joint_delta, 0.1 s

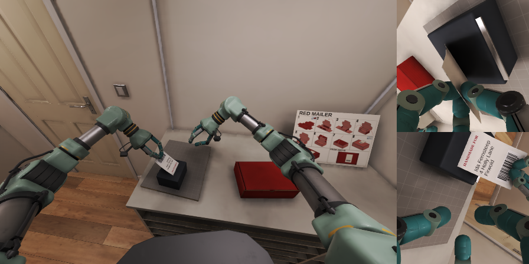R joints 70 22 -56 67 128 -98 -4, 602 -26 198, -6 69 -72, 34 69 64, 29, tips 0 -23 146, 20 11 146, -19 11 146. L joints 70 35 -61 75 140 -109 -37, 547 140 167, -19 -58 -79, 25 75 -61, 0, tips 0 6 147, 7 -6 146, -6 -6 146. Torso joints 435. Base. Camera 114 -7 633, 79 -7 -62, -9 -100 0

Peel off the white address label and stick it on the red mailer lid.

R500500500501500500500501t500500500i500500500m500500500 L515531510599420623657500t500486493i491511493m511511492 B500500500
